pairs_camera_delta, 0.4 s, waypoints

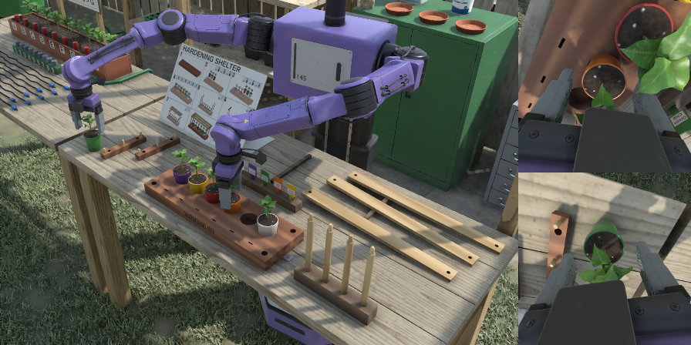R -576 -157 1797, 1 81 58, -96 -16 24, 78. L -79 64 1494, 1 81 58, 30 -56 78, 78. Base. Camera 1008, -1 -81 -58

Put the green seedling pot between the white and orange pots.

R: position x=+0 y=+20 z=+14 rotation rx=-0.2 ry=-0.1 rz=+0.2 | L: position x=-1 y=-63 z=-45 rotation rx=+0.0 ry=+0.0 rz=+0.1 | base forward=+0 left=+0 turn_left=+0.0
